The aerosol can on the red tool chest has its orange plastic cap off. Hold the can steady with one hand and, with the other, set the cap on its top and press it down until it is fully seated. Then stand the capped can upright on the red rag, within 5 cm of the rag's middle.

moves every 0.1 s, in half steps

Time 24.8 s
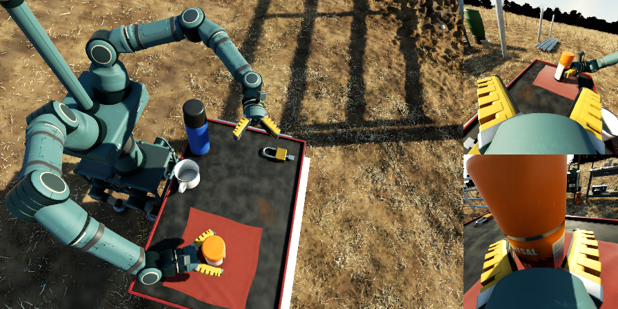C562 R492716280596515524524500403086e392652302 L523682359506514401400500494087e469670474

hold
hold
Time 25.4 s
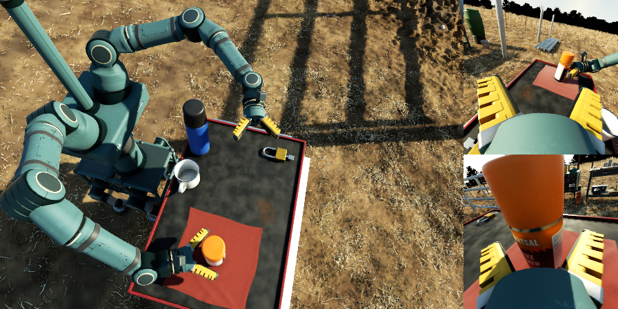C562 R488715279596515524524500403087e389650301 L523682359505514401400500494087e469670474

R428466482498500504500 L500500500
R434456484496500514500
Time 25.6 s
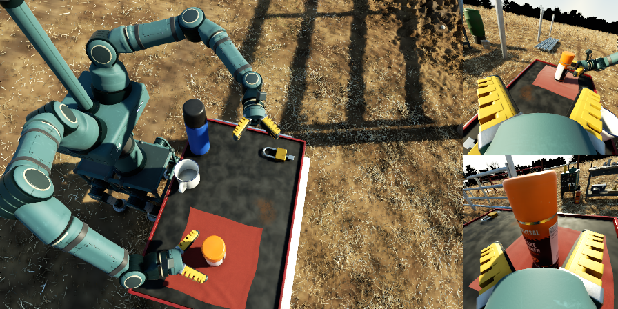C562 R480711277596517523524500403087e384645302 L523682359506514401400500494087e469670474

R444452486494500524500
R454452488494500526500
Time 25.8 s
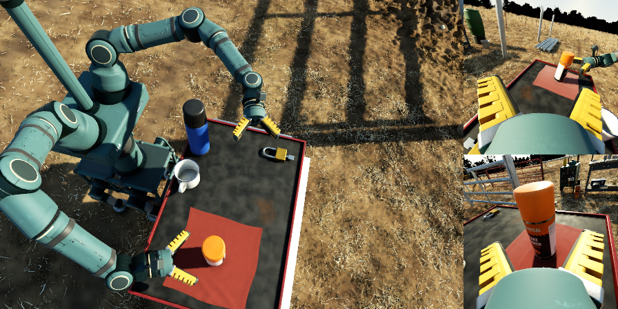C562 R473705275594527523523500403087e379635307 L523682359505514401400500494087e469670474

R462458488494500524500
R478476494496500516500
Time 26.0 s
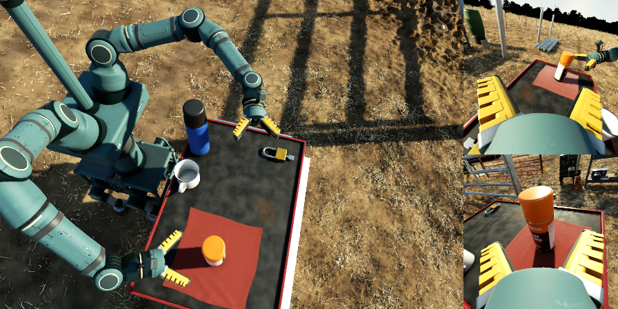C562 R470702275592533522523500403087e378633309 L522682359505514401400500494087e469670474

hold
R500500500
